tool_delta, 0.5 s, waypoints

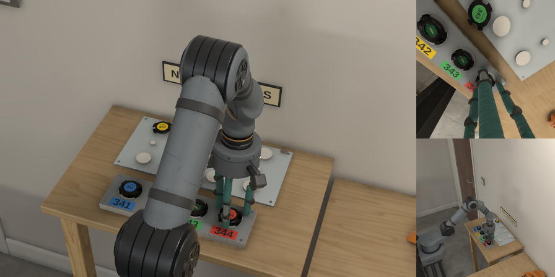R 61 1073 904, -3 100 -8, 31 9 95, 57. Base. Camera 1104, 1 69 73, 100 -1 0

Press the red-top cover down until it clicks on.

R500498492496500500500 B500500500
